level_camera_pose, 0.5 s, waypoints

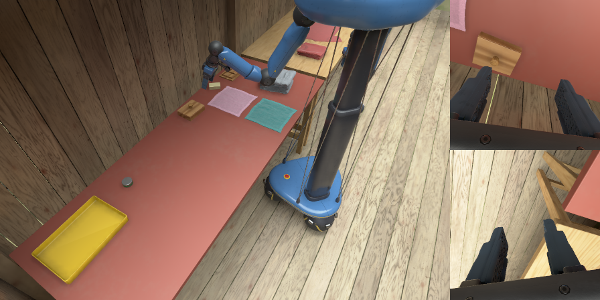R 799 1067 1791, 1 99 16, -100 1 4, 44. L -129 925 1397, -26 96 9, -38 -2 -92, 76. Base. Camera 2055, -2 73 69, 100 3 0
R700767698501599516400501504044 L468731599474596509462498408076 B500500500

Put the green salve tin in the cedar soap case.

L441729557475597507471500404076
